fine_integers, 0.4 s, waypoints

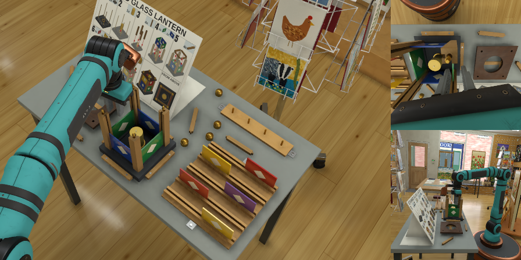R 553 225 151, 0 0 -100, -21 98 0, 25. Camera 78 -397 1172, 46 32 -83, 62 -78 4
55295,22509,15108,-3242,31236,-46,2517

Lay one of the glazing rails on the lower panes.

50510,30614,11575,-13278,28453,40,2516
